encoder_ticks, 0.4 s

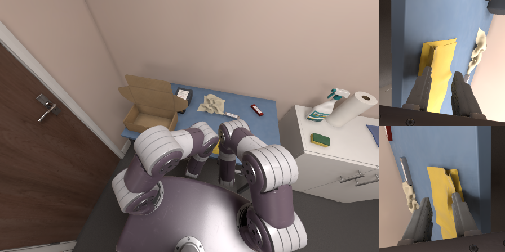R joints -28 48 58 98 25 -79 -79, 408 -107 842, 84 -2 -54, -54 -1 -84, 32. L joints -40 39 71 83 37 -68 -82, 411 54 842, 85 1 -53, 53 -1 85, 32. Torso joints 771. Base. Camera 11 17 1636, 55 14 -82, 24 -97 0
1728,2593,2713,3163,2329,1145,1147,32,1591,2492,2851,2996,2464,1271,1115,32,771,0,0,2048

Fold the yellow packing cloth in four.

1698,2577,2738,3180,2352,1126,1170,32,1560,2439,2924,2974,2493,1276,1119,32,774,0,0,2048
